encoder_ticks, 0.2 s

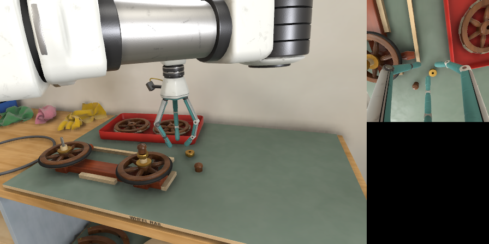R joints 89 49 -95 89 -91 84 -104, 555 -219 70, 0 1 -100, 81 -58 -1, 44, tips 0 -28 200, 24 14 199, -24 14 199. Torso joints 376. Base. Camera -74 -492 415, 86 34 -38, 35 -94 -6
3066,2605,971,3062,1011,3000,861,44,0,-28,200,24,14,199,-24,14,199,376,0,0,2048

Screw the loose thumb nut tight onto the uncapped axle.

3053,2619,969,3023,1002,2987,754,44,0,-28,200,24,14,199,-24,14,199,376,0,0,2048
